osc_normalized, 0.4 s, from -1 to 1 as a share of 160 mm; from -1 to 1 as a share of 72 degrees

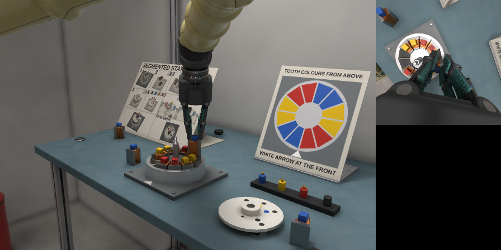R 695 -253 130, 17 18 -97, 72 -70 0, 16. Base. Camera 92 -854 368, 67 70 -26, 72 -69 0

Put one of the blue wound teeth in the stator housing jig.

[0.000, 0.000, -0.157, 0.001, 0.000, -0.007, 1.00, 0.000, 0.000, 0.000]
